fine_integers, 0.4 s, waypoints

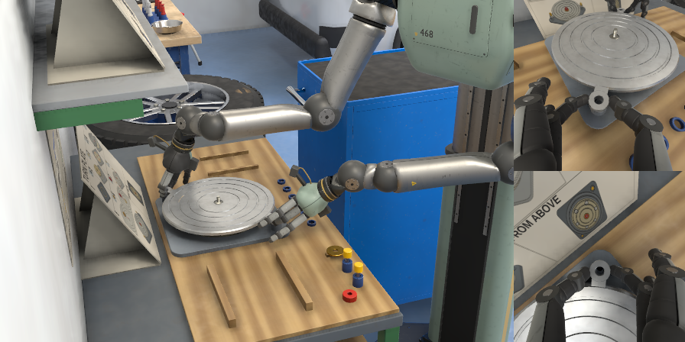R 534 -589 63, 19 -33 -92, -86 -51 1, 26, tips 0 -22 144, 23 78 145, 0 22 147, -23 78 145. L 408 -269 61, 44 -68 -58, -85 -52 -4, 26, tips 0 22 144, 23 -78 145, 0 -22 146, -23 -78 145. Base. Camera 1358 812 916, -57 -69 -45, -76 65 -4
53354,-58925,6314,25200,-14320,5031,2617,0,-2187,14428,2303,7831,14487,0,2200,14693,-2303,7761,14472,40824,-26948,6127,21460,-12361,11291,2641,0,2206,14434,2303,-7823,14532,0,-2205,14614,-2303,-7824,14532,0,0,0

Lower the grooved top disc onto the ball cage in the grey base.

53351,-58590,6043,25237,-14369,4944,2996,0,-2547,14408,2303,8081,14387,0,2543,14631,-2303,8011,14372,40849,-26940,6015,21431,-12415,11243,3005,0,2607,14445,2303,-7919,14486,0,-2486,14583,-2303,-7920,14485,-3,7,-1
